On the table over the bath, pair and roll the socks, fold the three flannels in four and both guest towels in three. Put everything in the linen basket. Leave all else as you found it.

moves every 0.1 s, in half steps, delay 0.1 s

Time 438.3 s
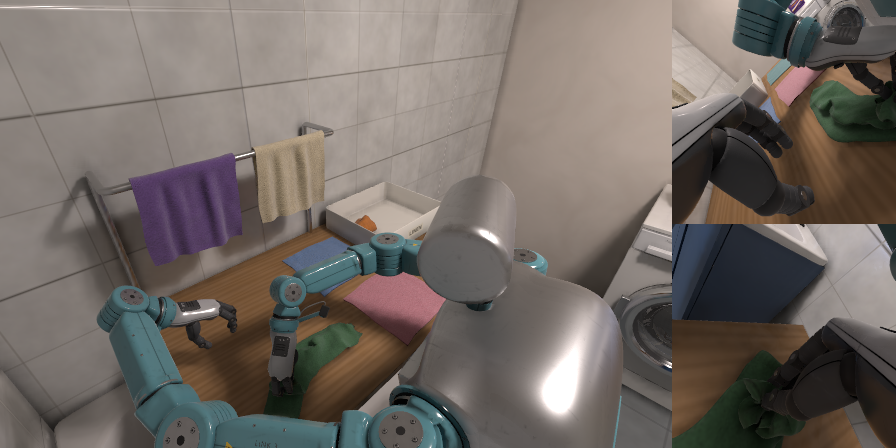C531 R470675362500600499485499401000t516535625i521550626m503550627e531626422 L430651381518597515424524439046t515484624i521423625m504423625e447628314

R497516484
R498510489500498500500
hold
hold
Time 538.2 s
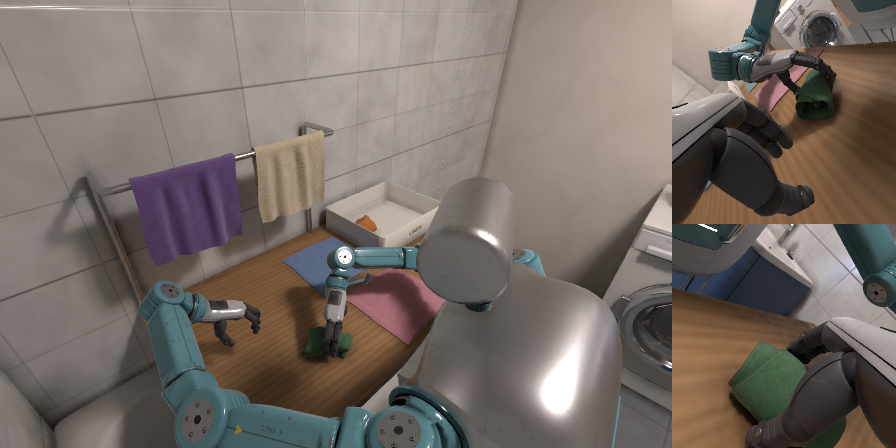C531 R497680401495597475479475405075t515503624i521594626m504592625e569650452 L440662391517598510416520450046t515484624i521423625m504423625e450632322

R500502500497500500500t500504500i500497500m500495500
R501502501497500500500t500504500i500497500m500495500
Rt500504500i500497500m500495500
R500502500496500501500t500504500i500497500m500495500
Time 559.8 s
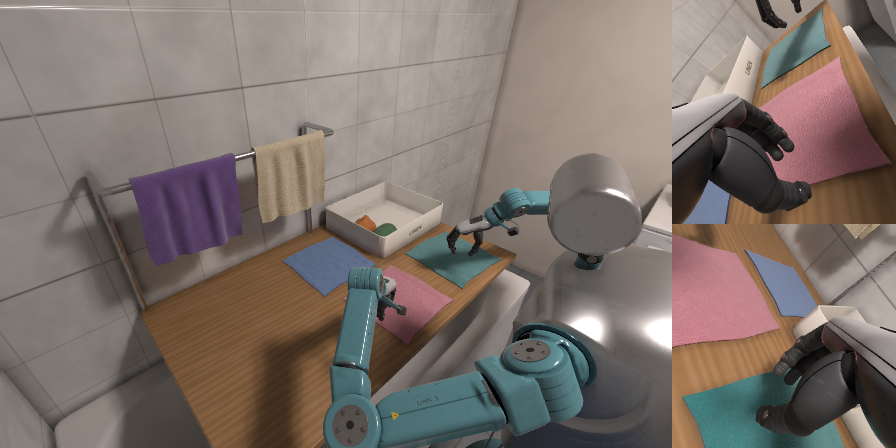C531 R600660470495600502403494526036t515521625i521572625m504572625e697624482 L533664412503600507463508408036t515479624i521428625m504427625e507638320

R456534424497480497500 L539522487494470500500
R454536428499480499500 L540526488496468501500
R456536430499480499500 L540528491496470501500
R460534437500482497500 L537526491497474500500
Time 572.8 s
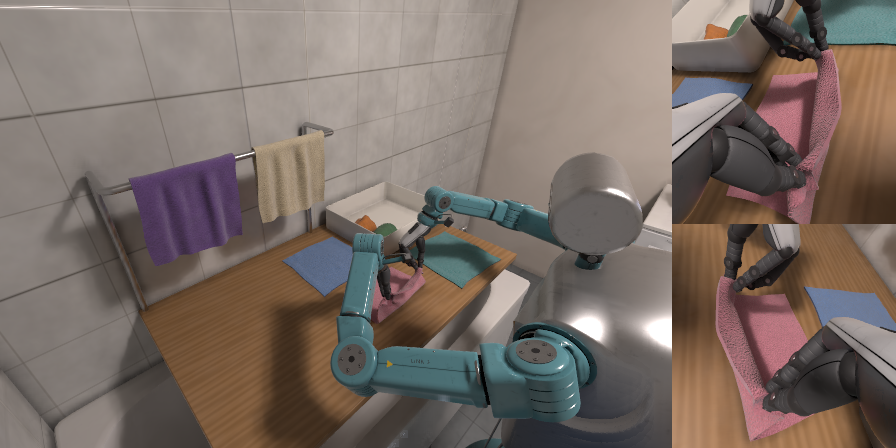C531 R560663462522594473403523498000t514535626i520549625m505551625e642632485 L534665432527594477496477403001t515466626i521449626m504452626e510638352

R473512524492500491500 L476510519491498492500
R475516523492500491500 L479514519492498491500
R476520521493500493500 L479516519493500493500
R479518519495500494500 L481516515495500494500
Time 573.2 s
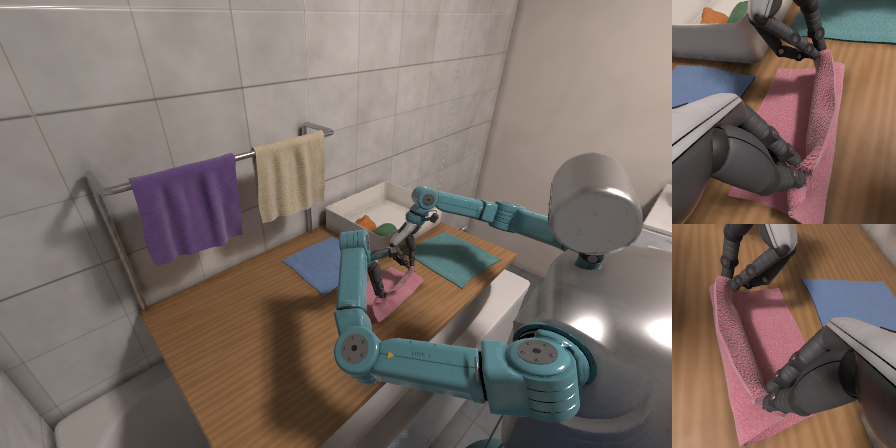C531 R555666467529590467404529496000t514535626i520549625m505551625e634632482 L529667436533590471495471404001t515466626i521449626m504452626e512638358

R482516516495500494500 L484514512493500495500
R487514512496500496500 L490512509495500497500
R491510508 L493510507497500497500
hold
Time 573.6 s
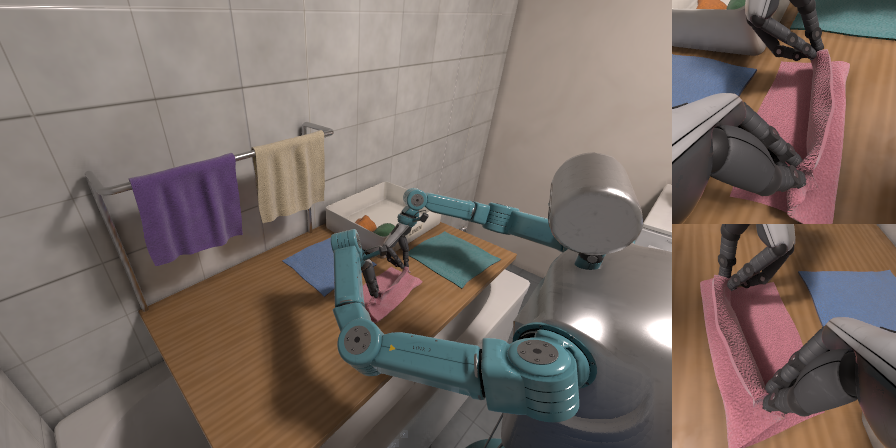C531 R552669469532588465405532495000t514535626i520548625m505551625e630632480 L527670438536588468494468406001t515466626i521449626m504452626e513637361

R499502501500500500500
hold
hold
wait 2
R497502503499500499500 L497504503499500499500
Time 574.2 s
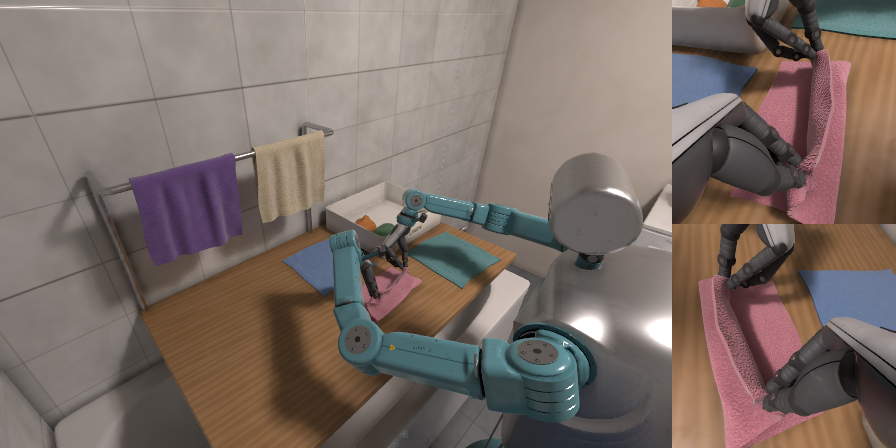C531 R552669469532588465405532495000t514535626i520548625m505551625e629632480 L527670438536588468494468406001t515466626i521449626m504452626e513637361

R494508505497500497500 L494508505497500497500
R491514508496500496500 L490512509496500496500
R488518511495500494500 L487514509495500497500
R485518511495500494500 L485516511493500495500
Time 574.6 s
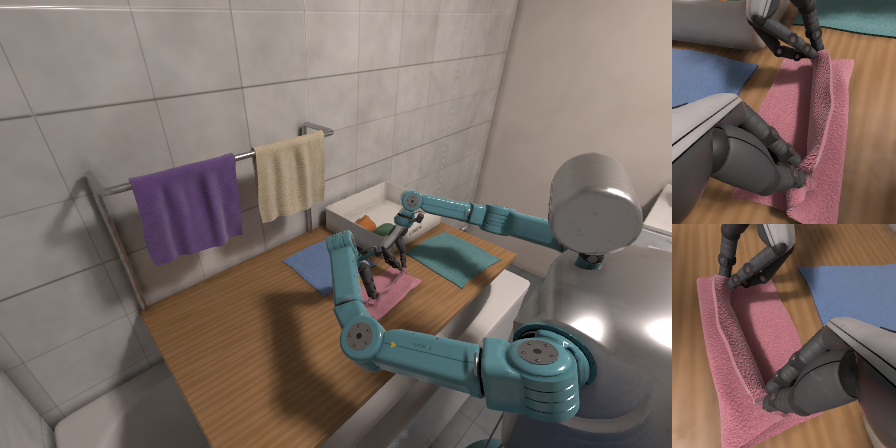C531 R550672471535586462407535494000t514535626i520548625m505551625e626632478 L525672439538586465493465407001t515466626i521449626m504452626e515637364

R487518509495500494500 L485518511495500494500
R488518511495500494500 L485518511495500494500
R488518511495500494500 L485516511495500494500
R490514507496500496500 L488512508496500496500
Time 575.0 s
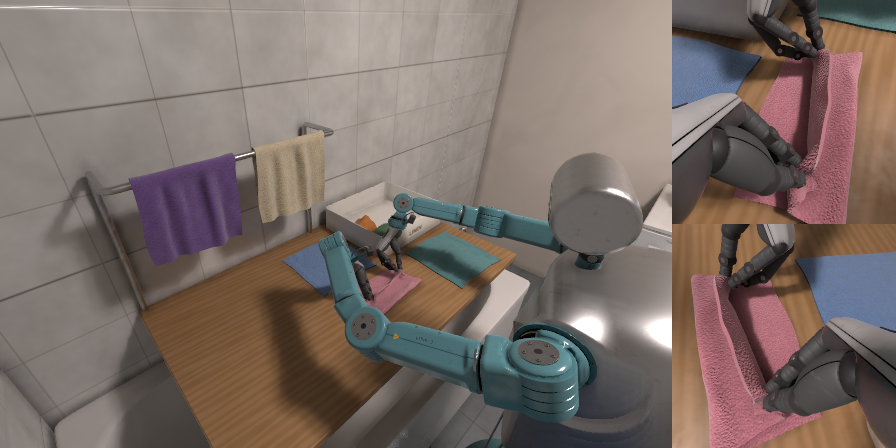C531 R548676473538582458408539492000t514535626i520548625m505551625e618631473 L522676441542582461491461408000t515466626i521449626m504452626e518636370

R494510503 L494508505
hold
hold
hold
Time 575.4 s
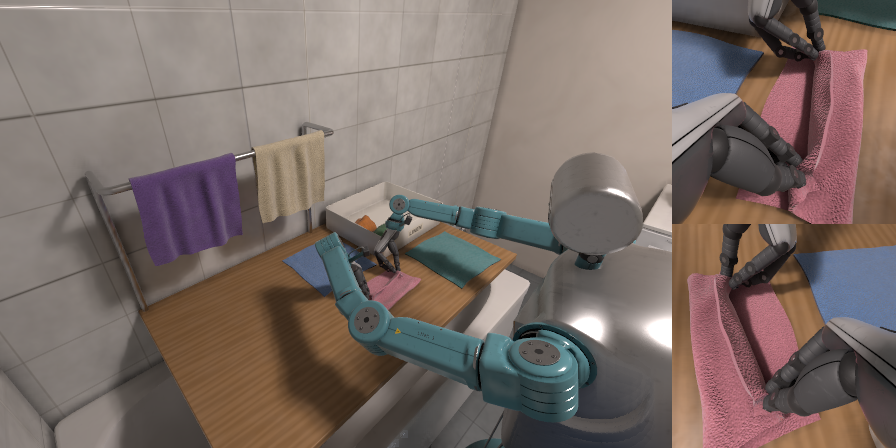C531 R547677473539582457409540492000t514535626i520548625m505551625e616630472 L521677442543581461491461408000t515466626i521449626m504452626e519635372

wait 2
R500496503501500501500 L499498501501500501500
R497494503504500504500t502511497i501500500m499502500 L497494503504500504500t501490497i500502499m500499499
R497492503505500506500t501499498i501514502m499511500 L497492503505500506500t501501498i501488501m500488500
R497494503505500506500t501490498i501519501m500515500 L499492501505500506500t500509499i500484500m500485500
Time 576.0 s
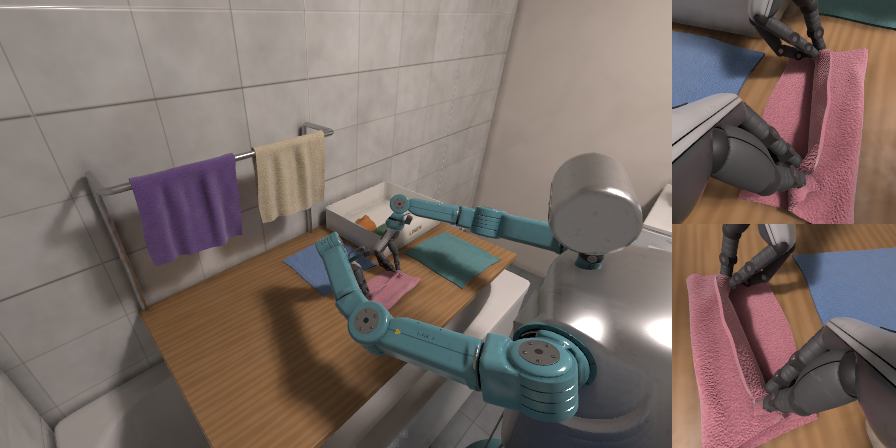C531 R547676474537583459408538493001t514536626i521550625m504553625e618630473 L520676442541583462492462408001t515465626i521448626m504450626e518635371

R497494503505502506500t501487498i500520500m500515500 L499494501505500506500t500512499i500483498m500482499
R497494503504500504500t500490500i500514499 L497494503504500504500i500489499m500489500
R499496501503500503500i500505499 L499496501503500503500t500504500i500496500
hold
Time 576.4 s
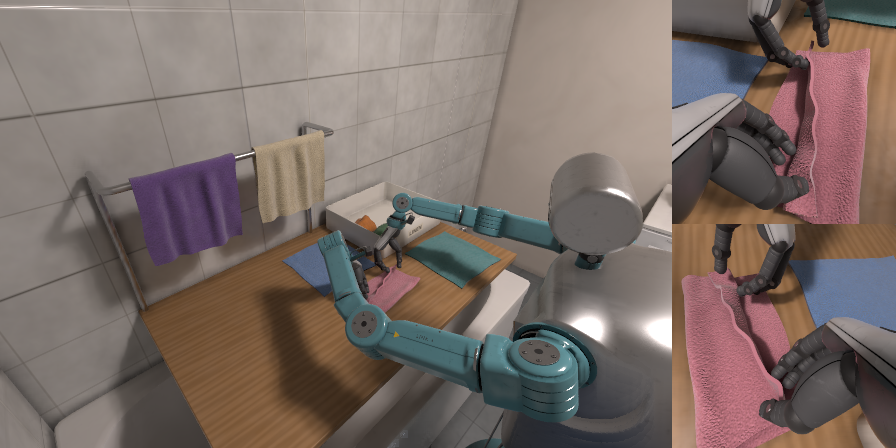C531 R546675475534586462406535494030t515525624i521571626m504569625e620631474 L520675443538586465493465407030t515476624i521430625m504431625e517635369

L500500500
hold
hold
hold
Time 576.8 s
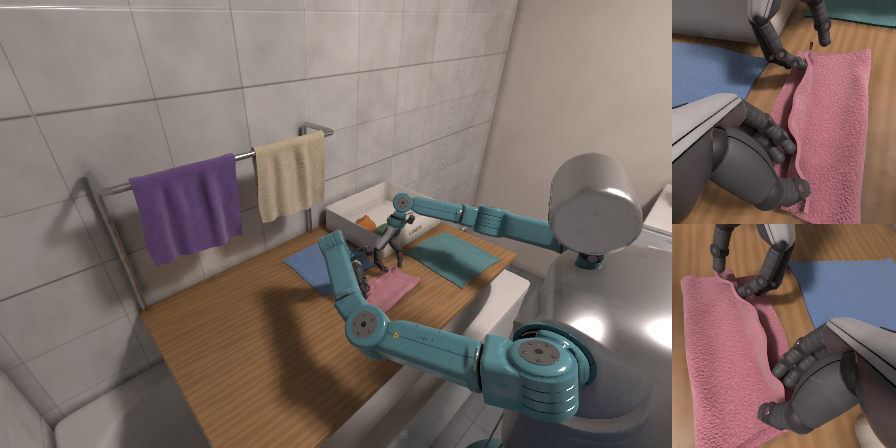C531 R546675475534586462406534494031t515524625i521570626m504570625e620631474 L520675443537586465493465406030t515476625i521431626m504431626e517635369

R497490505504500504500 L496490504505500503500
R491480511508500509500e509486510 L490480507511500509500
R492470515515500514500 L484470506513500515500
R496464517519500518500 L481466503517500519500
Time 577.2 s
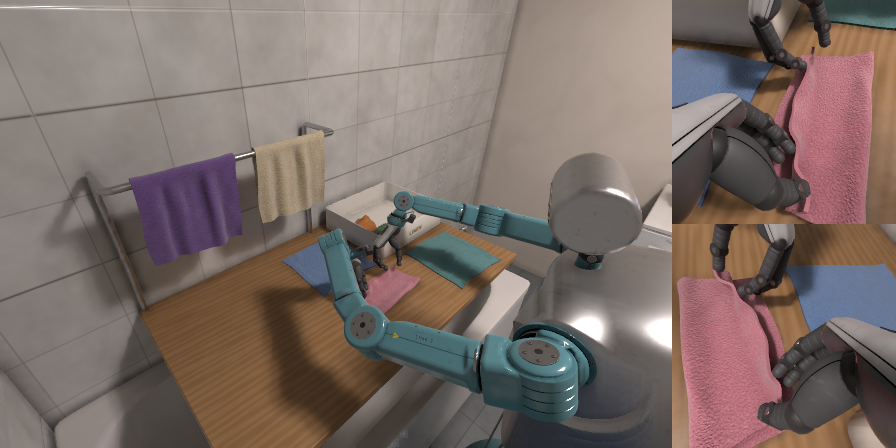C531 R545672476530589466405531496031t515524625i521570626m504570625e622629476 L518672444533589470495470405030t515476625i521431626m504431626e515635367

R505464517520496522500 L483464499521502521500
R513464515520494522500 L485466489523506520500e476496455
R528468513519490521500 L483468478523510517500
R539472511516486521500 L480472469520514514500
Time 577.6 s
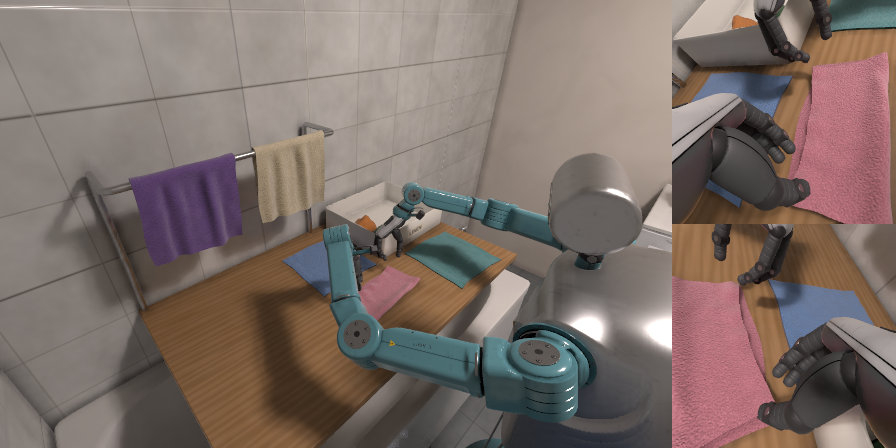C531 R546665480516597481401516496031t515524625i521570626m504570625e633628482 L514665443519597484495485401030t515476625i521431626m504431626e511634358

R544478507513486518500 L480478469516514512500
R541484504509488513500 L482484473512512511500
R531490502505492509500 L487490479508508506500
R523494501503496506500 L489494485505504503500
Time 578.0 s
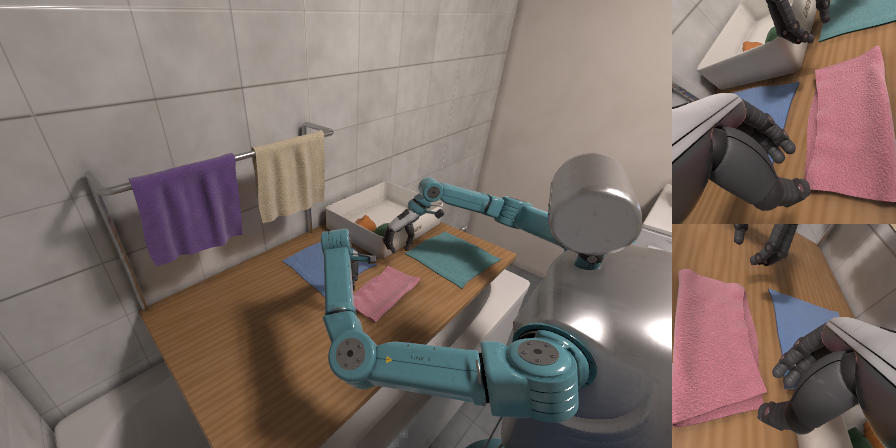C531 R554660482505599491401504488031t515524625i521570626m504570625e645630486 L510660438509599494487496401030t515476625i521431626m504431626e508635349

hold
hold
L500500500500502500500
hold
